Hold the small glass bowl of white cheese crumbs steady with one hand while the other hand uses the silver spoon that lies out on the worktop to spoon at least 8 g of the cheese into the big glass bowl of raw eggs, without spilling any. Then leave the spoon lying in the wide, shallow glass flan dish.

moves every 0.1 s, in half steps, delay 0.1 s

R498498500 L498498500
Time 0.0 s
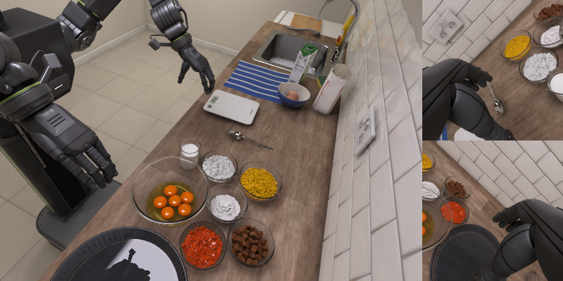C546 R453584314500600500591500458081t513490603i518589604m503590605r489590602l476588586e361547296 L496603406499600500409500542080t513510603i518411604m503410605r489410602l476412586e442541483

hold
Li501500500r500509501l500502501
Lm501500500r500536496l502520506
Li502500500m502500500r502554473l505545497
Lr502545457l506552473
Lr502521461l504534460
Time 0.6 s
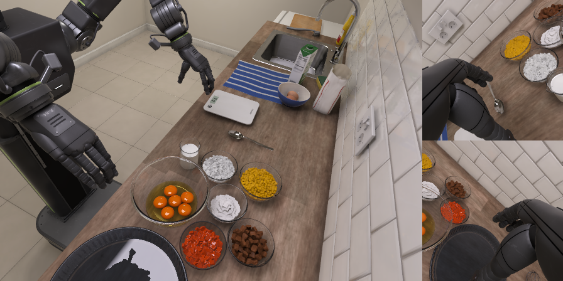C546 R454584314500600500591500458081t513490603i518589604m503590605r489590602l476588586e361547296 L496603406499600500409500542080t513510603i519411604m505410605r490457588l479446589e442541483

hold
Ll500500488
Lr500500498l501500497
Rm500499500 Lr500500498l501500498
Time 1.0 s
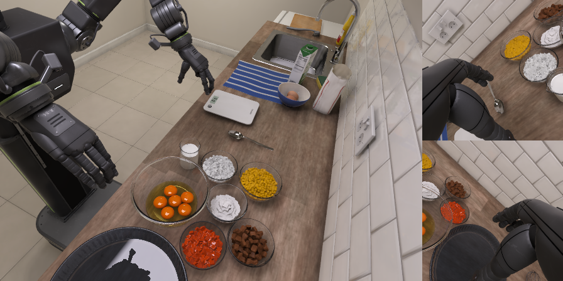C546 R454584314500600500591500458081t513490603i518589604m503590605r489590602l476588586e361547296 L496603406499600500409500542080t513511603i520411604m505410605r491467558l482468552e442541483

Ri498500500m500484499r500491501l500498501
Ri496500500m500463488r500464495l502480506
Ri496500500m501453468r502446473l505455497 Lr500499499
Ri497500500m502464463r502456456l506448473 Ll500499499
Rm501484473l504467460
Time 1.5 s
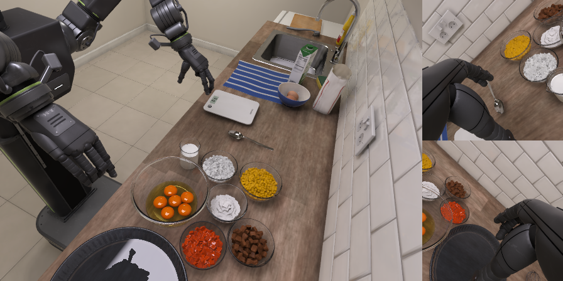C546 R454584314500600500591500458065t513490603i514589604m504545585r490543588l479554589e361547296 L496603406499600500409500542080t513511603i520411604m505410605r492467556l483468551e442541483

Rm501496488l502489468
Rm500498494l500500488
Rm500500496r500500498l501500498
Rm500500497r500500498l500500498 L499498504
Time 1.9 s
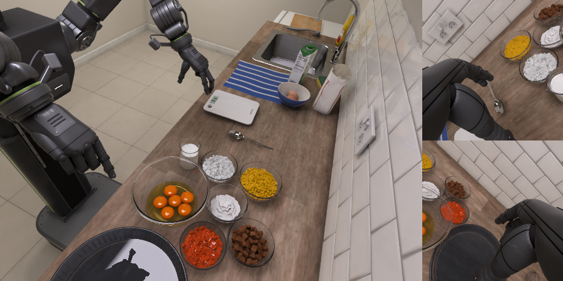C546 R454584314500600500591500458060t513489603i513589604m505536565r491533559l482532553e361547296 L496603406499600500409500542080t513511603i520411604m505410605r492466556l482467550e442541483

Rl500500498 L505496515498496498500
Rr500500498 L518490535494490499500e490504521
Rl500500499 L532482560489482498500e482506537
L547476590484474500500e473512553
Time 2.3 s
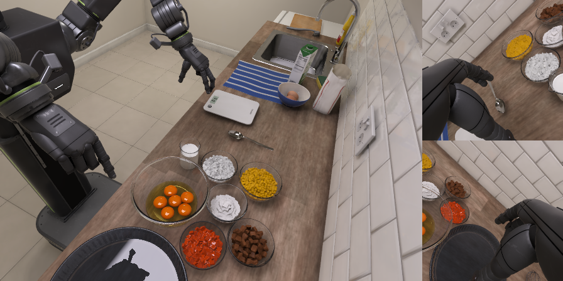C546 R454584314500600500591500458061t513489603i513589604m505537563r491533557l482532551e361547296 L497602409500600498408501539080t513511603i520411604m505410605r492466556l482467550e441542486

Rr500501499 L555474617477468499500e465520571
L560478642471462500500e458532585
L561488663464456502500e451548595
L557506674458454505500e449566602
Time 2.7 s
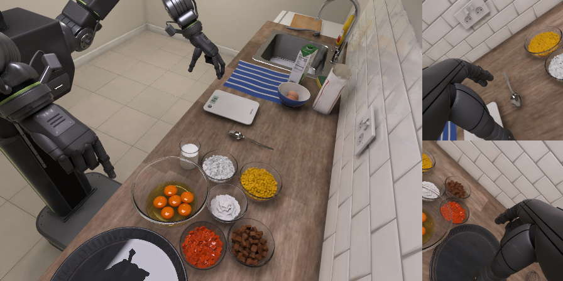C546 R454584314500600500591500458061t513489603i513589604m505537563r491534556l482532550e361547296 L506598426501599485403505522080t513511603i520411604m505410605r492466556l482467550e434547499

L549530675451454509500e451586601
L541558665445456512500e458606595
L533588640441460513500
L527616601440468517500e482644567
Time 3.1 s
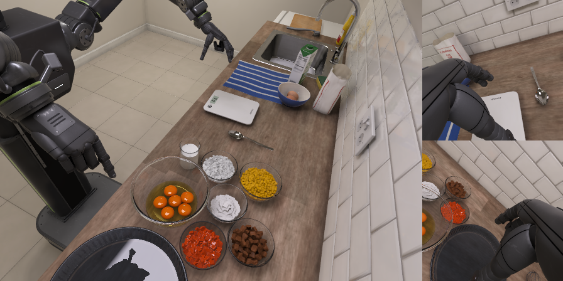C546 R454584314500600500591500458061t513489603i513589604m505537563r491534556l482532550e361547296 L515603453503591459400502497080t513511603i520411604m505410605r492466556l482467550e427562515

L528634559445476518500e502656545
L534638523457486518500e525654519
R498500498 L544628496474494514500e546648494
L551612470492504510500e565634469
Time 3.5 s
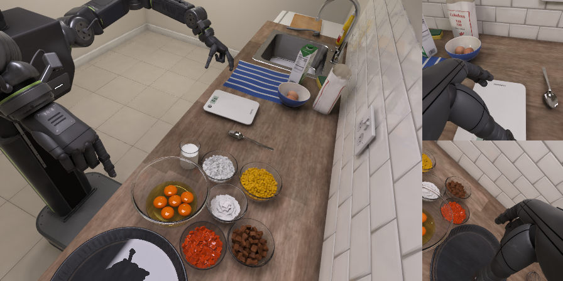C546 R454584314500600500591500458061t513489603i513589604m505537563r491534556l482532550e361547296 L520622463502575434402490485080t513511603i520411604m505410605r492466556l482467550e429586520

L555592443506512507500e577608448
R496500499 L557570414515520505500e594578426
L560544390525526501500e603548409
L559518380532530497500e603520399
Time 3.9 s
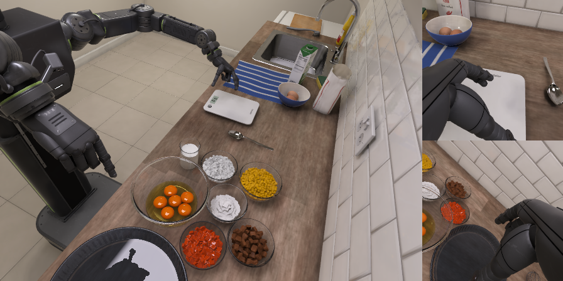C546 R454584314500600500591500458061t513489603i513589604m505537563r491534556l482532550e361547296 L529638454494576435402485491080t513511603i520411604m505410605r492466556l482467550e441601511

L557492379537530492500e597496394
L552470386540530487500e589474394
L544454396546528484500e579454396
L536448404549532479500e566446401
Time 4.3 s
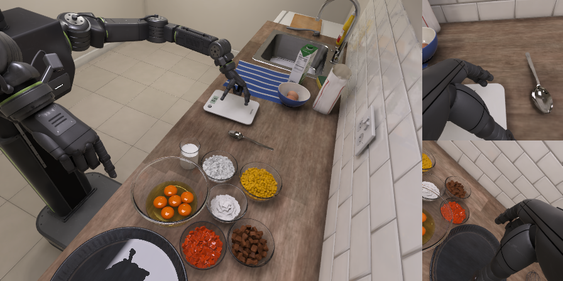C546 R454584314500600500590500457061t513489603i513589604m505537563r491534556l482532550e361546296 L538638436487587453401488506080t513511603i520411604m505410605r492466556l482467550e456599495

L527450410554536476500e553442406
Re504498501 L517458420554540474500e542444415
L509466432550538475500e531450428
L505476450542534478500e522462442
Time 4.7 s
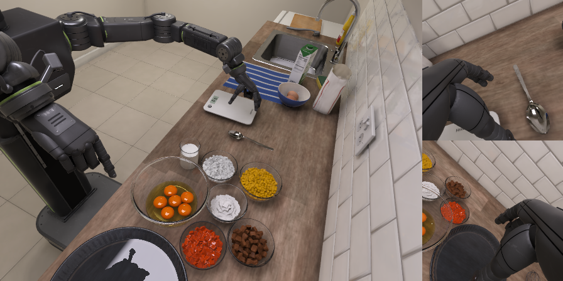C546 R454584314500600500591500457061t513489603i513589604m505537563r491534556l482532550e361546296 L543631423492598481403497523080t513511603i520411604m505410605r492466556l482467550e463590481

L500482465531526483500e514474460
L500490480520516489500e506484474
hold
hold
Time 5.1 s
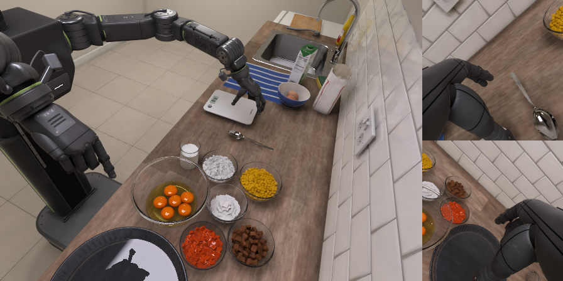C546 R454584314500600500591500458061t513489603i513589604m505537563r491534556l482532550e361546296 L544629418500600499407500536080t513511603i520411604m505410605r492466556l482467550e465587476

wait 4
L496496501
L494496501
hold
hold
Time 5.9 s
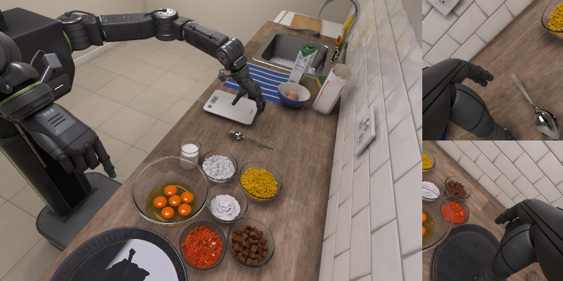C546 R454584314500600500591500458061t513489603i513589604m505537563r491534556l482532550e361546296 L544629418500600500407500537080t513511603i520411604m505410605r492466556l482467550e465586477

hold
L498508500
L498518500
L498538500
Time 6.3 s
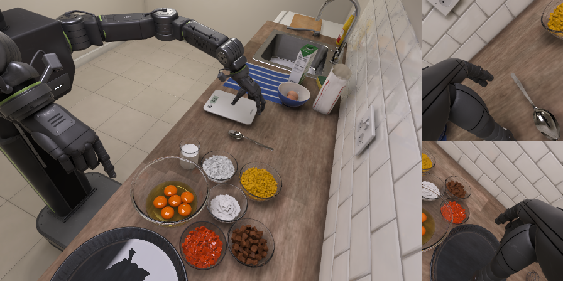C546 R454584314500600500591500458061t513489603i513589604m505537563r491534556l482532550e361546296 L543629418500600500407500537080t513511603i520411604m505410605r492466556l482467550e465586477

L496554501
L496568499
L496572499
L498564498
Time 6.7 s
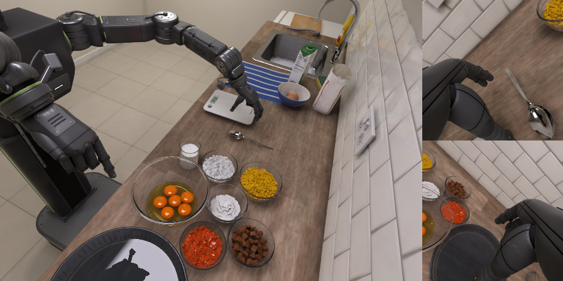C546 R454584314500600500591500458061t513489603i513589604m505537563r491534556l482532550e361546296 L543639418500600500407500537080t513511603i520411604m505410605r492466556l482467550e465591477

L498550500
L496530501
hold
hold
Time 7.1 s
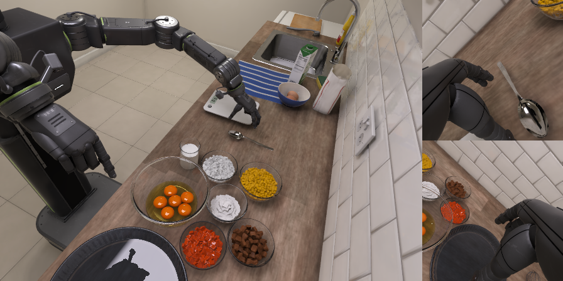C546 R454584314500600500591500458061t513489603i513589604m505537563r491534556l482532550e361546296 L543646418500600500407500537080t513511603i520411604m505410605r492466556l482467550e465594476

hold
L498498500
hold
L501502496
L508510488
L516522478
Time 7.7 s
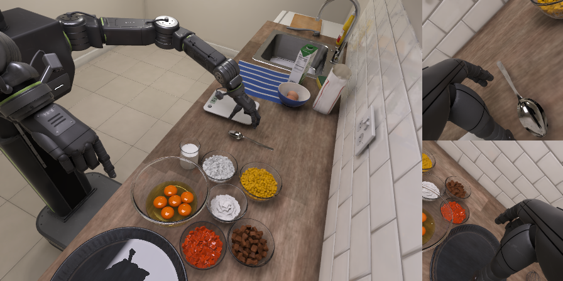C546 R454584314500600500591500458061t513489603i513589604m505537563r491534556l482532550e361546296 L544646418500600500407500537080t513511603i520411604m505410605r492466556l482467550e465594475

L526534468
L529542463
L527544465502498500500
L519542475
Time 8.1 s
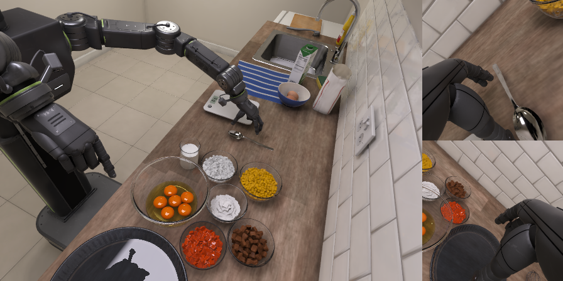C546 R454584314500600500591500457061t513489603i513589604m505537563r491534556l482532550e361546296 L548652413500600500407500537080t513511603i520411604m505410605r492466556l482467550e467598466

L509538486
L503532495500500498500
L500526498
L498520502
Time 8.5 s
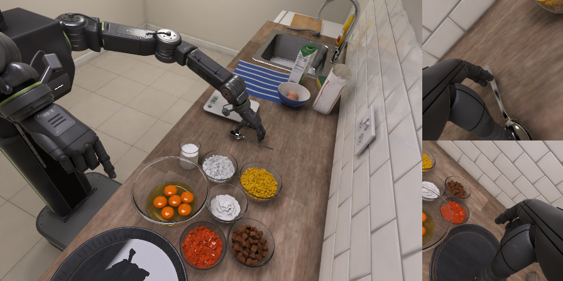C546 R453584314500600500591500458061t513489603i513589604m505537563r491534556l482532550e361546296 L550658410500600500407499536080t513511603i520411604m505410605r492466556l482467550e468601462

L498514500e500502490
L496510501
hold
hold
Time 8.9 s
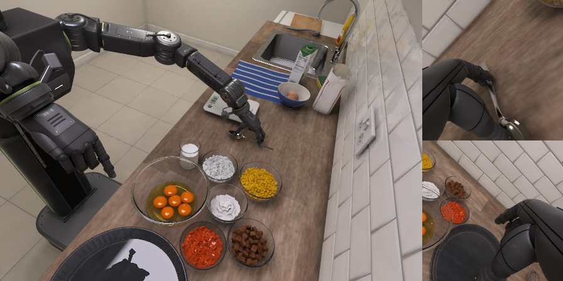C546 R453584314500600500591500458061t513489603i513589604m505537563r491534556l482532550e361546296 L550660410501600500407501536080t513511603i520411604m505409605r492466556l482467550e468601461

hold
Lm500502501
Lm500503501
hold
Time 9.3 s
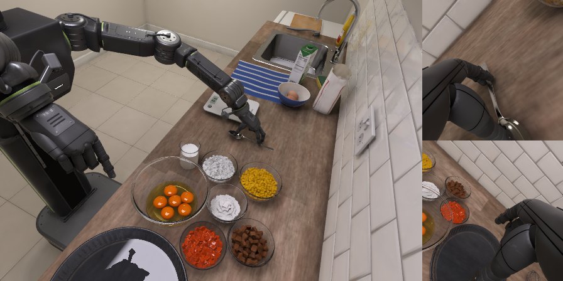C546 R453584314500600500591500458061t513489603i513589604m505537563r491534556l482532550e361546297 L550660410501600500407501536080t513511603i520411604m505408605r492466556l482467550e468601461

hold
Lm501505502
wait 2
R501500504t500503501i500498501 L490504502500504502500m500506501
R502504508t500508501i500492501 L482504504500510502500
R505508513500498500500t500510498i500489497 L470502505500520502500
R509512521t500511492i500488491 L457502508503528503500m501507502
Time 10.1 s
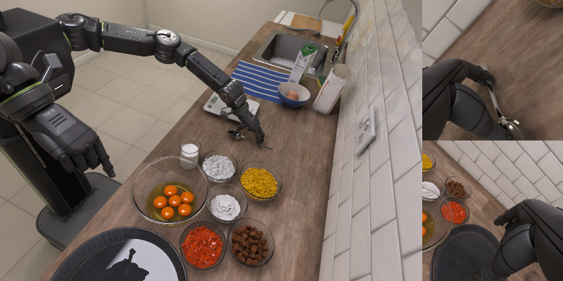C546 R454585315500600500591500458049t513497604i513581606m505537563r491534556l482532550e362546297 L549660410502600500408502540080t513511603i520411604m505409605r492466556l482467550e467601464

R512516528500496498500t500511488i500492489 L447502510501534504500
R518520535502496498500t500510488i500492488 L439502512501540504500
R522524542502494498500t501512493i501490494 L437502512501542504500
R525528548502494498500t500507498i499500500 L435504512500544502500m501506501
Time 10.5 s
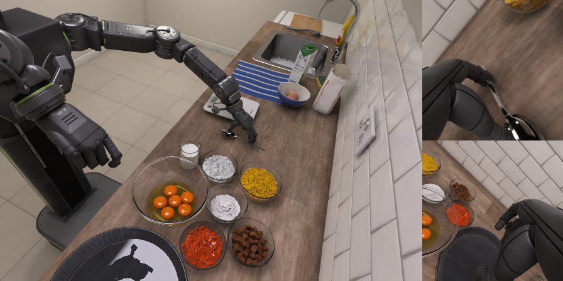C546 R457588319501600500591500460029t513510592i513567592m505537563r491534556l482532550e365546298 L541660412501600500418501557080t513511603i520411604m505410606r492466556l482467550e465601473

R526530552502492498500t500506499i500496499m500500499r500500499l500501499 L433504513500544502500
R526532554t500501499i500497499m501500500l500501500 L431504513502544502500
R527530556502492498500t500503499i500499498m501500500e542494521 L429504514503544503500
R525530558502492500500i500498499m500500501 L430504516503544503500
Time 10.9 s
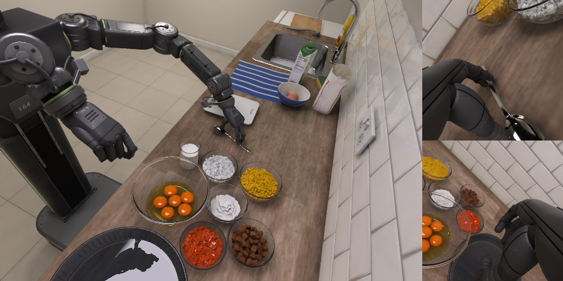C546 R461593328501600501593499463022t513516590i513564592m506537562r491534555l482533550e371546300 L531660413502600500433502575080t513511603i520411604m505411606r492466556l482467550e462601482

R525530558502492498500t500503499i501494498m499500499l501500500 L430504516501544504500
R525530558502492498500t501511497i503485495m499500497r500500498l501500498 L430504518501544504500
R525530558502492498500t500499500i500499500m499500500r500500501l500499500 L430504518503544503500m500504500
R525528558502492498500t501506499i501495499m500500499r500500499l500500499 L430504518503544503500
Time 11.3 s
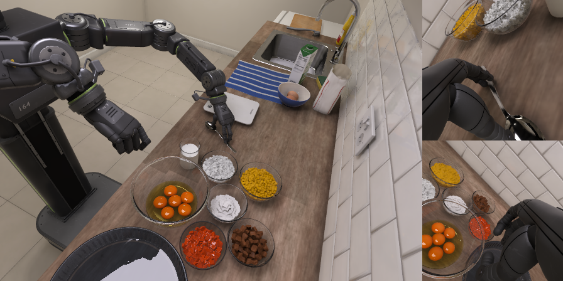C546 R466598337502600502594499467011t514523589i515555589m505537561r492534554l482533549e378545304 L521660416502600499452501588080t513511603i520411604m505411605r492466556l482467550e459602489

R525528558502492498500t500495502i499507503m500500502r500500501l500500501 L431504520503544503500e482498531
R525526558502492498500t500496501 L431504520503542503500m501503501e484496528
R525526558502492498500 L431504522503542503500
R525526556i499502500e544502533 L431504520503542503500m501502501
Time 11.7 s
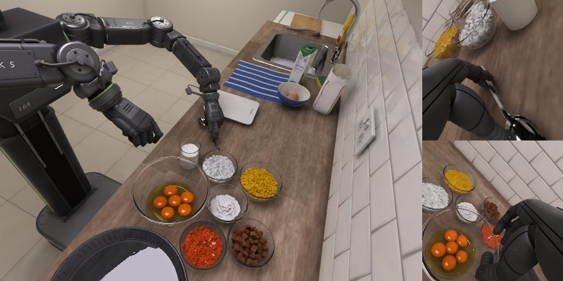C546 R470602346503600502596498471018t514518590i514561592m505537562r492534555l482533550e385546308 L511660419501600500473501596080t513511603i520411604m505411605r492466556l482467550e456601494

R525528556502492498500e545502535 L433504521502540502500
R525528556502492498500 L435504521502538502500m502503501
R525528558501492496500 L447504518502532502500m502503501
R525528558501492496500 L458504513503524503500
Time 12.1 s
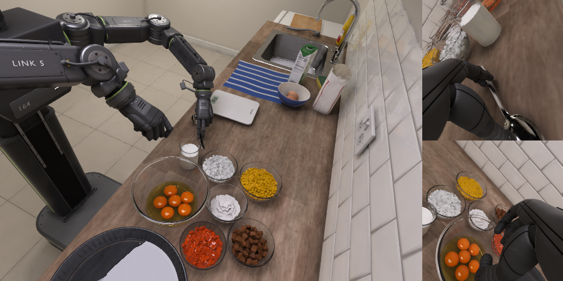C546 R475607355504600503597497475019t514517590i514562591m505537562r492534555l482533550e392546314 L501660422501600499493501600080t513511603i520411604m505410605r492466556l482467550e453601499

R523530556 L473502508503516503500
R523530556502492498500
R524530554502492498500 L492496502
R524530554502492498500e539516538 L494492501
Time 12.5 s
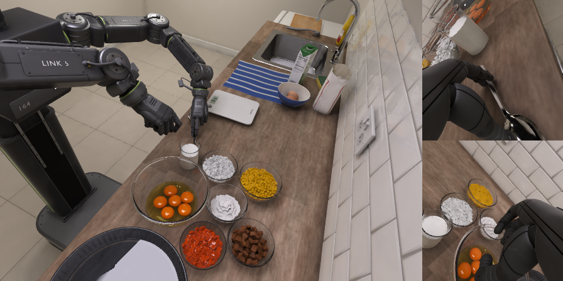C546 R479612365505600503598496479020t514517590i514562591m505537562r492534555l482533550e398549319 L498660423500600499500501600080t513511603i520411604m506410605r492466556l482467550e452601500

R523528550501494496500 L496482501
R519526547501494496500 L496470501m500502501
R515520540502494498500 L496454499m499499500
R511518532502494498500 L495446497m499497499
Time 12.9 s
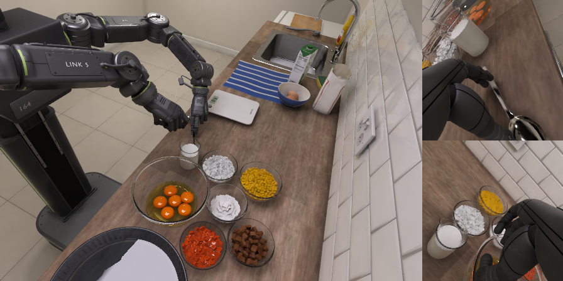C546 R483616373506600504598495483020t514517590i514562591m505537562r492534555l482533550e404551324 L498656423500600500500500600080t513511603i520411604m506413606r492466556l482467550e452600500

R510514525 L495446497
R506510517 L498454498
R503506512 L498468500
R499502506
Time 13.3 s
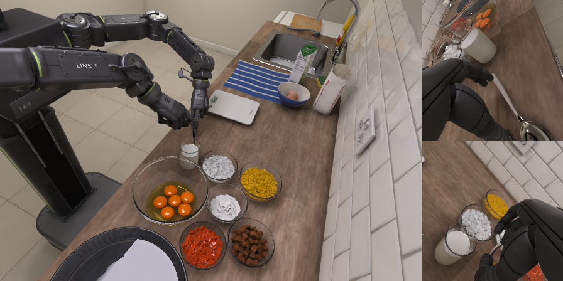C546 R484618376506600505599494484020t514517590i514562591m505537562r492534555l482533550e406553327 L498649423500600500500500600080t513511603i520411604m506410605r492466556l482467550e451598501

hold
hold
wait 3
R495498497
R493498497
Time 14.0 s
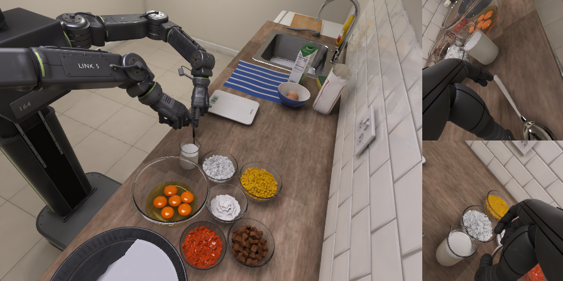C546 R485618376506600505599494484020t514517590i514562591m505537562r492534555l482533550e406553327 L498648423500600500500500600080t513511603i520411604m506410605r492466556l482467550e451598501

hold
hold
R496498499
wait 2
R499506506500498500500 L503490503500498500500t500495501i500508501m500506500
R505514513500496500500 L513480511500494500500t500489501i500514501m500512500
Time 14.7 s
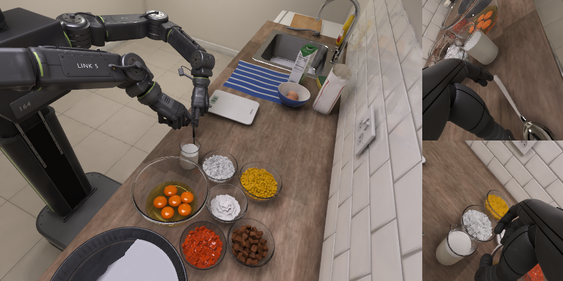C546 R484618376507600505599494484020t514517590i514562591m505537562r492534555l482533550e406553327 L498648423500600500500500600080t513510603i520411604m506410605r492466556l482467550e451598501

R515528529500494500500 L528464526500486498500t500489501i500514500m500513500
R524540542502492500500e535530535 L544452541500480498500t500487500i500511500m500512500
R531552555502490500500 L561448554500474500500t500488500i500512500m500512500
R536558562502488500500e546560543 L573450562500470500500t500488500i500513500m500512500
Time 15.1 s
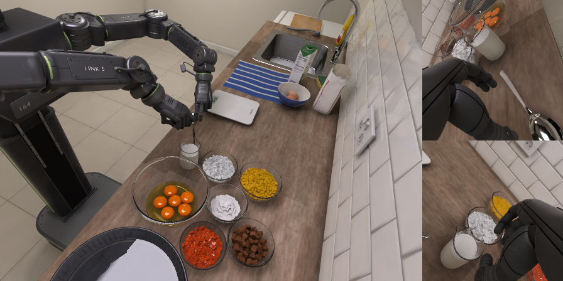C546 R486622380506600505599495487020t514517590i514562591m505537562r492534555l482533550e409555329 L502644426500600500495500600060t513498605i520427605m506424605r492466556l482467550e451597502

R539560565504486499500e551582536 L582456566502466500500t500487500i500512500m500512500e505484497
R540562567504486499500e547600528 L587460569502464500500t500489500i500505500m500511500e508484492
R535564566504484499500e546610531 L587462569502464500500t500491500i500504500m500505500
R531566567504484499500e538616533 L585466567500464498500t500497500m500504500
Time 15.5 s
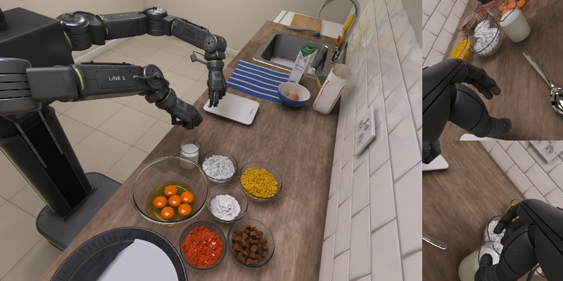C546 R493631390505600507600495494020t514517590i514562591m505537562r492534555l482533550e416566336 L515637437500600500478500597031t513483605i520440605m506439605r492466556l482467550e451594502

R527568566503486497500e531616536 L570470556500470498500t500501500i500501500m500501500
R520572563503486497500e523614538 L553478544502476498500t500493498i500505499m500505499r500500499l500500499
R511574557503488495500e516612535 L530484524t500498500i500501500m500501500r500500499l500500501e509498486
R503572549503490495500e509604533 Lt500493498i500503499m500503499l500501500e508496490
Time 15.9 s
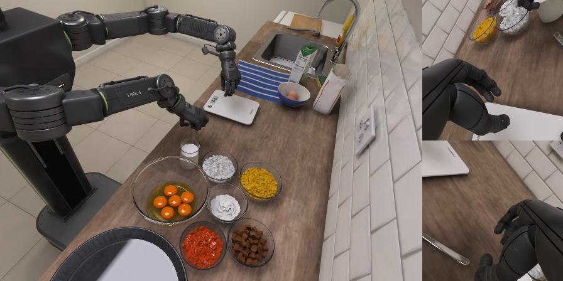C546 R498643402505600509600495503020t514517590i514562591m505537562r492534555l482533550e423588342 L528632447500600500460500592021t513478604i520444605m505444605r492466555l482467549e453592499

R498560535503494495500e500586520 Lt500502501i500498501m500499501r500500501l500500501
R495546526503496495500e497564515 L498496500
R495528513
R495512507502498498500
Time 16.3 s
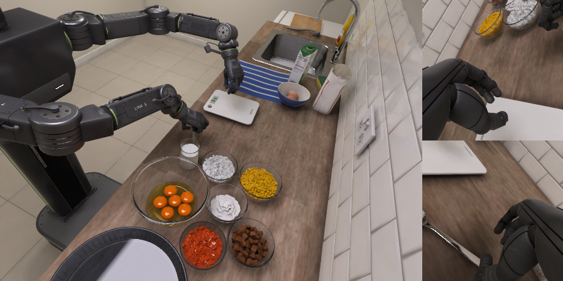C546 R499653408506599510600493507020t514517590i514562591m505537562r492534555l482533550e423599345 L529631448500600501458500591022t513478605i520443606m506443605r492466556l482467550e453592499

hold
hold
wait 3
L497498497
hold
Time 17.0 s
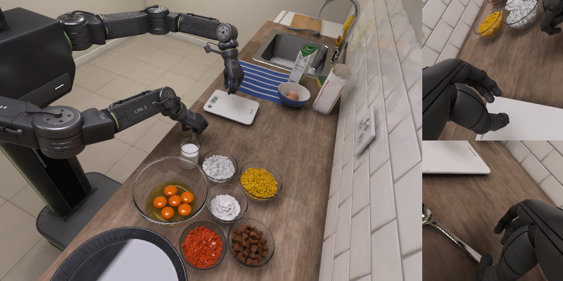C546 R499654409507599511599492508020t514517590i514562591m505537562r492534555l482533550e423600345 L529631448500600501458500591023t513479605i520442606m506443606r492466556l482467551e453592499

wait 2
R499512496500498500500e499518504
R501526494500496500500e495540503
R502540491502494500500e490556500
R502546491502494500500e489562505
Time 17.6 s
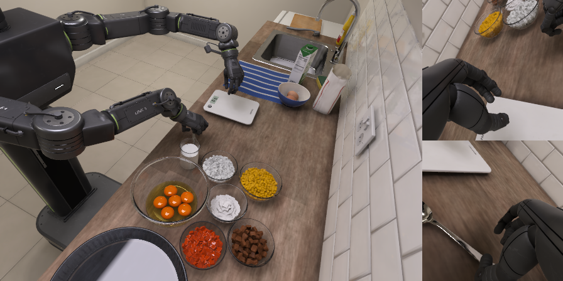C546 R499656409507599511599492509020t514517590i514562591m505537562r492534555l482533550e422604345 L529631448500600501458500591023t513479605i520442606m506443606r492466556l482467551e454592499

R501544494e489552507
R497538497e490546510
R496528499e492536510 L496496499
R496522499e494530510
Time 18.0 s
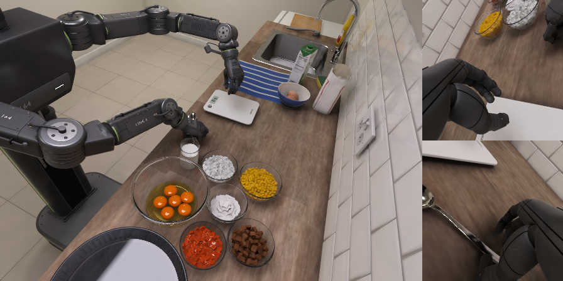C546 R499663408506599512599492511020t514517590i514562591m505537562r492534555l482533550e421612346 L529631448500600501458499591023t513479605i520442606m506443606r492466556l482467551e454592499

R498514498e496520509
R498510498
R498510498
hold
